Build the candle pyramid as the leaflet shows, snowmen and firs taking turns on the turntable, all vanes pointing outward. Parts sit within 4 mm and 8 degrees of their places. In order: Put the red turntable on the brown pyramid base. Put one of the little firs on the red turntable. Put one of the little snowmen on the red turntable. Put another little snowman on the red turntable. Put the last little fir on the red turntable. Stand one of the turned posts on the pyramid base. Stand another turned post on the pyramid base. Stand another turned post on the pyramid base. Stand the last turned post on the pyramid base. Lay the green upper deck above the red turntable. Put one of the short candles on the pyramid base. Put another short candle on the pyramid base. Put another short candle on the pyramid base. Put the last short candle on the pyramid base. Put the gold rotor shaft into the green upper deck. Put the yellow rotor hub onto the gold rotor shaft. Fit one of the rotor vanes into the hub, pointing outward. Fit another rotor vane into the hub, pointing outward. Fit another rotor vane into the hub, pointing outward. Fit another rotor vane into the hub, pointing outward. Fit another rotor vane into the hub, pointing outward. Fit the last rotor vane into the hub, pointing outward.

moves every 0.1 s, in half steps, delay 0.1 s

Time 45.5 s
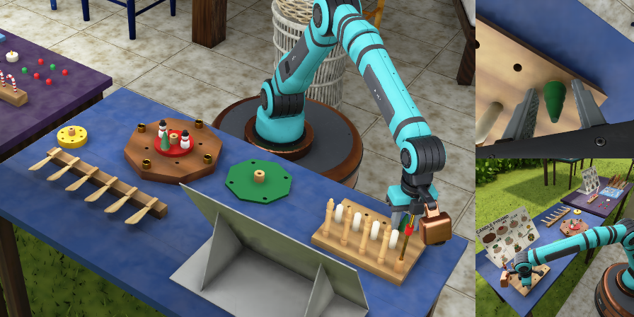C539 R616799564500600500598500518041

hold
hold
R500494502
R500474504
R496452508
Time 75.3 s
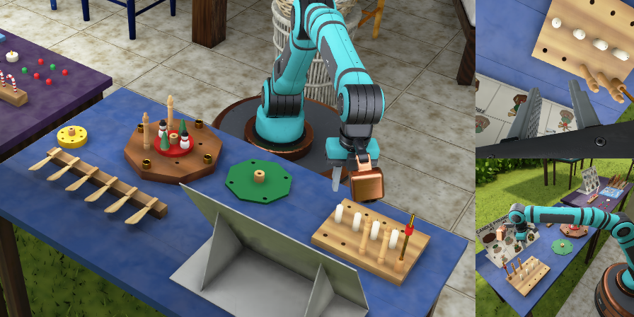C539 R575759553499600500600501505034

R571550454
R538536472
R517518489
hold
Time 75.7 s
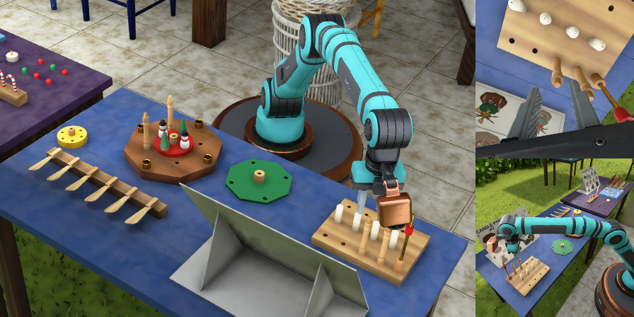C539 R587767544499600500600501505034

hold
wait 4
R498496504
R496496504
hold
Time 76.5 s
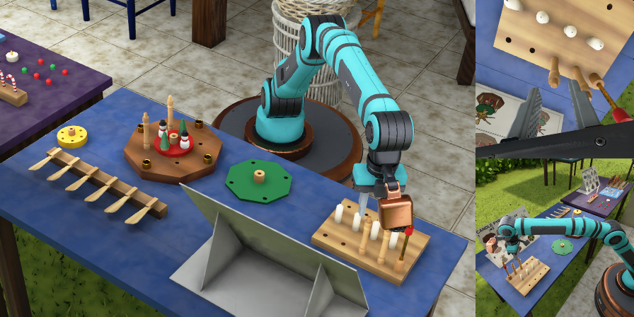C539 R588768544500600500600500505034

R498496504
hold
hold
R500516504
R502536504
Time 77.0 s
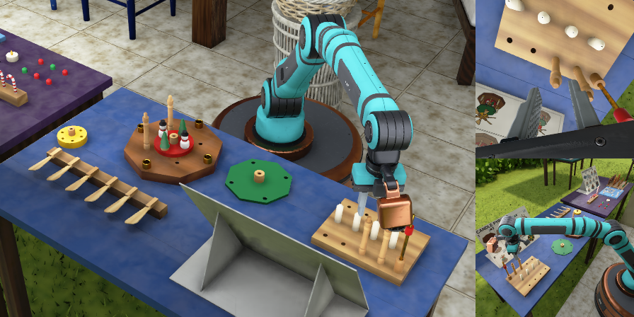C539 R587768545500600500600500505034

R502556502
R502560502
R500552502
R500540504
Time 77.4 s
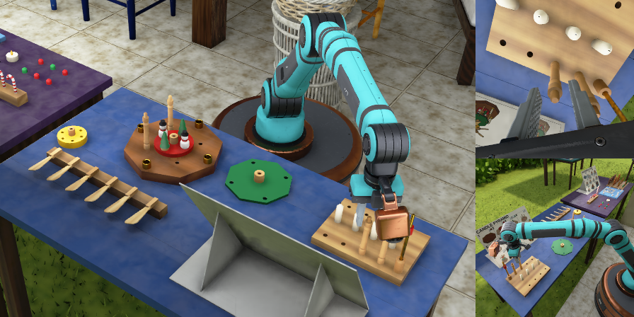C539 R587778545500600500600500505034

R498522504
R500508502500500498466
hold
hold
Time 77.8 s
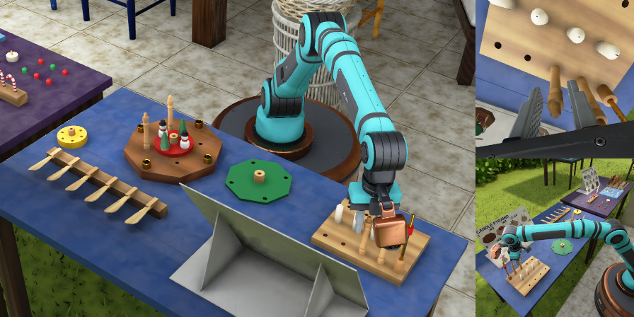C539 R587781545500600500600500505019

hold
R498494504
R498478504
R498456506
R489430517
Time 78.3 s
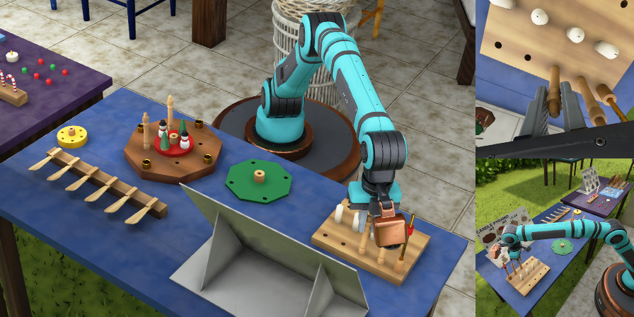C539 R587780545500600500600499505016

R474412537
R442414565
R415428589
R396452606
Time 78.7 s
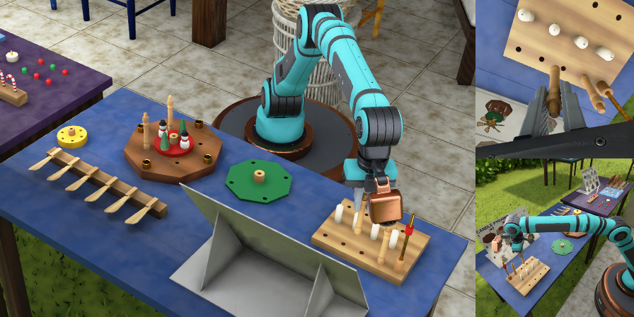C539 R582767551501600500600499505016

R387470614
R385484618500500502500
R385490620
R385494620
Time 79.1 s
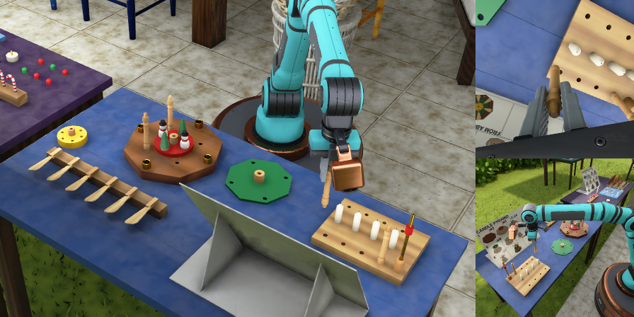C539 R562762570501600500600499505016

R383496620
R383498618
R383498618
R383496618
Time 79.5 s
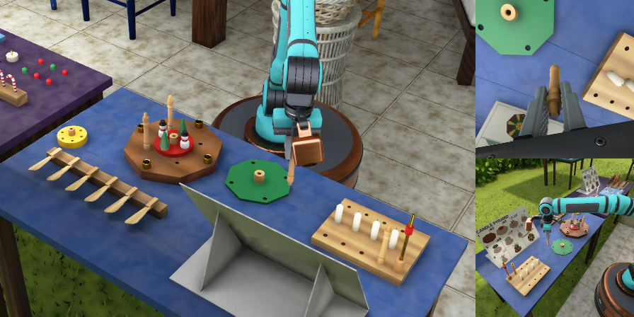C539 R543762590500600500600500505016

R383496618
R383496618
R383498618
R383498618
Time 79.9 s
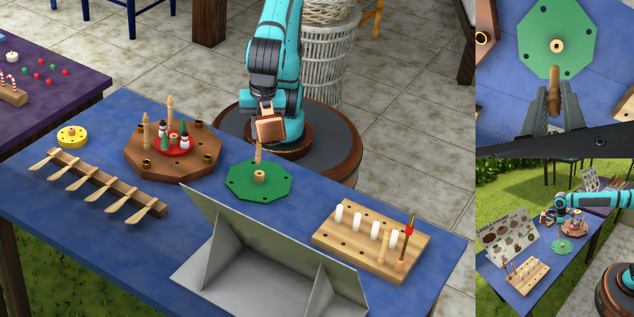C539 R523762610501600500600499505016

R383500618
R383504618
R385512616
R394528608
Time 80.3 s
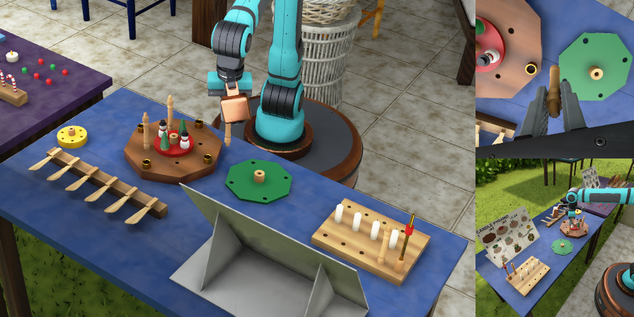C539 R500764632501600500600499505016

R407544593
R434552566
R462550538
R483532517
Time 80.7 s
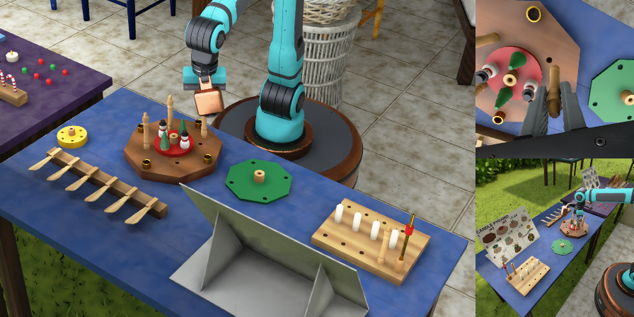C539 R488771644501600500600499505016

hold
R500502502
hold
hold
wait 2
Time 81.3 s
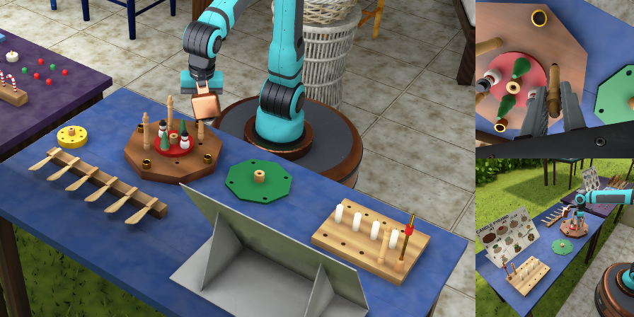C539 R487774645500600500600500505016

R502498500
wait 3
R500506502
R500514502
R500520502
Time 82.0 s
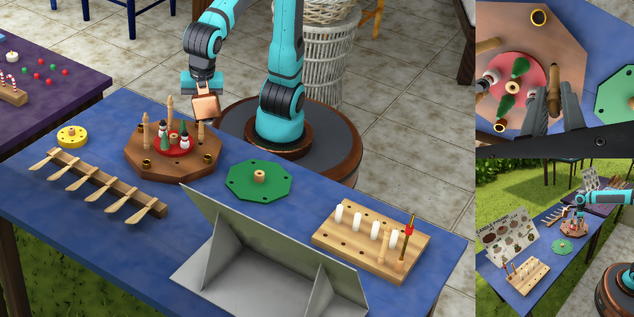C539 R487775645500600500600500505016

R502520502
R502518502
R502518502
hold
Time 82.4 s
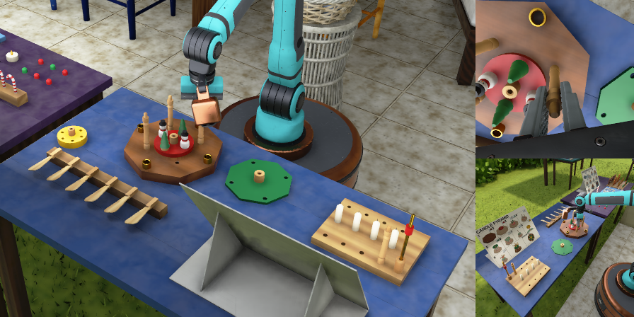C539 R487779645500600500600500505016

hold
hold
R500502502500500500511
hold
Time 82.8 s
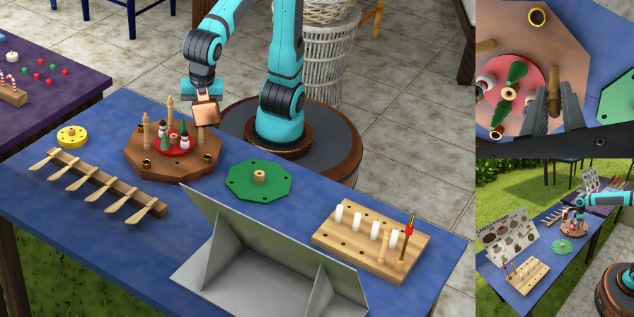C539 R487779645500600500600500505017

hold
hold
R502492502
R502470502
R504444500
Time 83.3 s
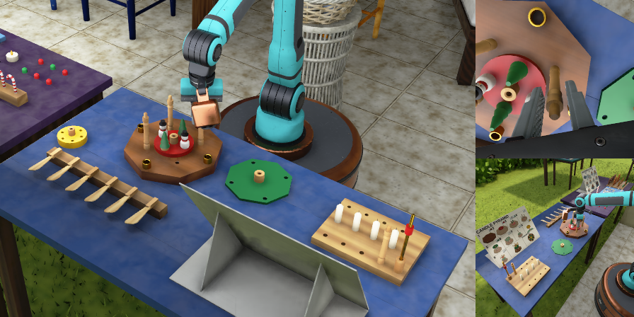C539 R487780645500600500600500505027

R511414491
R525400477
R551412453498500500500
R578438428498500500507
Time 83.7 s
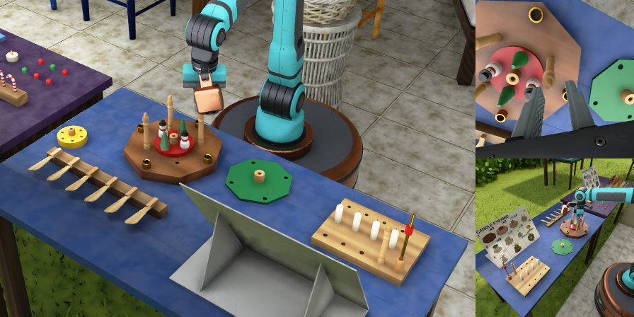C539 R489766643500600500600500505027

R601464406
R614480394496500500500
R618490388
R620494389494500498500
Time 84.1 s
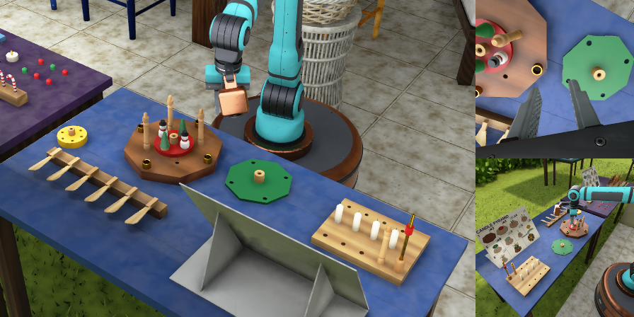C539 R506760627499600499600501505034

R621498387
R621498387494500498500
R621498387
R621498387494500498500
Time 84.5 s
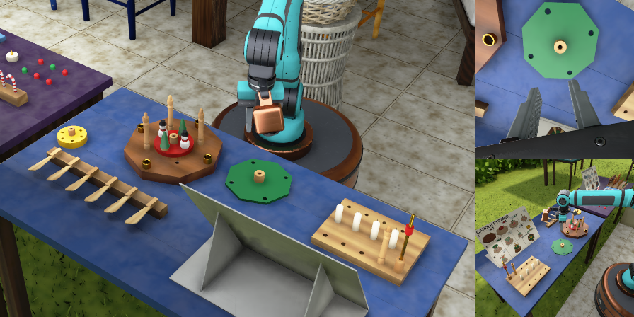C539 R526759607500600496600501505034

R621498387494500498500
R621500387494500498500
R621500387494500500500
R621500387494500500500
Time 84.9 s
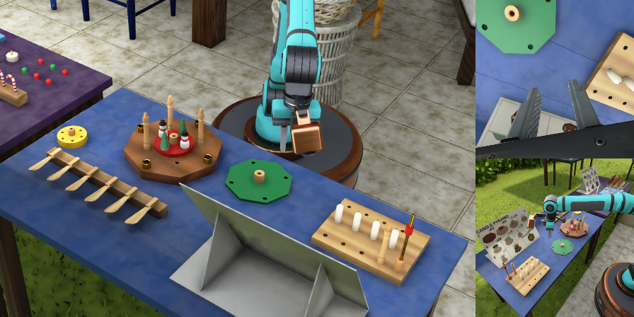C539 R547759588500600494600500505034

R621498387
R619498386494500498500
R619498386
R618500388494500498500
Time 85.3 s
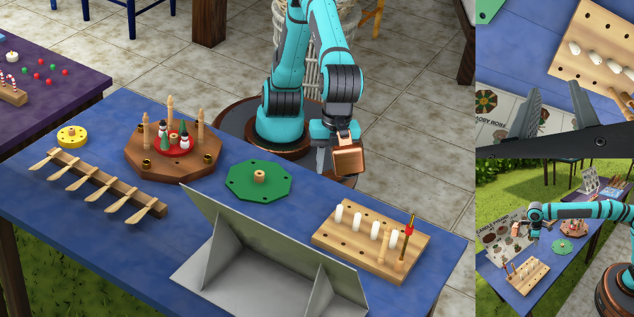C539 R567759568500600491600500505034

R619502386
R616504388494500500500
R606514398
R589524411
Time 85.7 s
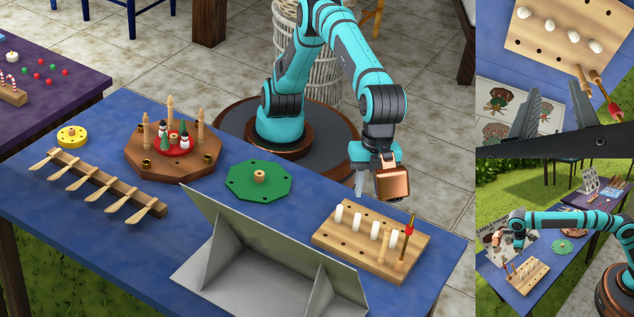C539 R588760549500599489600500505034

R560536437
R532540462
R511528483
R502512496
